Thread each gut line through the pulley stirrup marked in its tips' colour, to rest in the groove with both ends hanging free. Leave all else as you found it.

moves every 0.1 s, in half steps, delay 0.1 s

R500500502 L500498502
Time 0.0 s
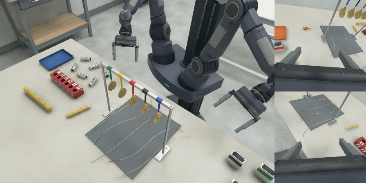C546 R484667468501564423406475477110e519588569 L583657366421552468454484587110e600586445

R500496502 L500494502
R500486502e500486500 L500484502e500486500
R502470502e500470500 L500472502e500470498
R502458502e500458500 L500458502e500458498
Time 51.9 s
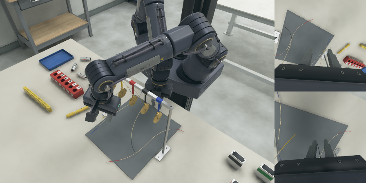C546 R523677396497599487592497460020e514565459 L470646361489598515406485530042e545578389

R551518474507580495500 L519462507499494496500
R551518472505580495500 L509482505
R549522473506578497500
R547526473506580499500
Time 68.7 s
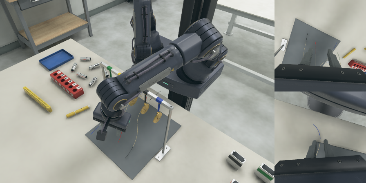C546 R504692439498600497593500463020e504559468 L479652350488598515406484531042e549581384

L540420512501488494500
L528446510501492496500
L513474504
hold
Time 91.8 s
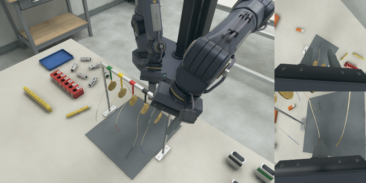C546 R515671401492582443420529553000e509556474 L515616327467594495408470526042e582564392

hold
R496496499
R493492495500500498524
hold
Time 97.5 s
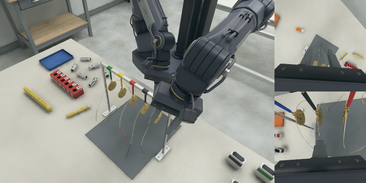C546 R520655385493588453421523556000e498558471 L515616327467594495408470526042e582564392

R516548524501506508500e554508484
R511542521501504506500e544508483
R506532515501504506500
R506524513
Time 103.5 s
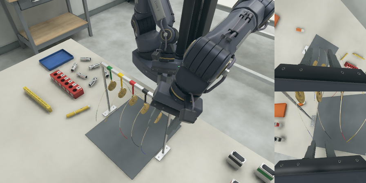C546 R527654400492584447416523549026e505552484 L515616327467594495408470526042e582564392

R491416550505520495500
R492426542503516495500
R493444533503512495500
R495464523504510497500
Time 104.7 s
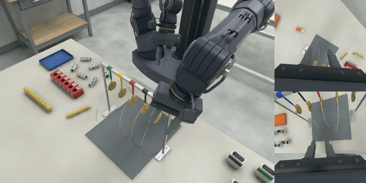C546 R524631413488587452427525564026e496549504 L515616327467594495408470526042e582564392

hold
hold
hold
hold
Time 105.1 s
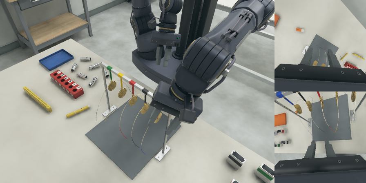C546 R525631413488587452427525564026e496549504 L515616327467594495408470526042e582564392

done
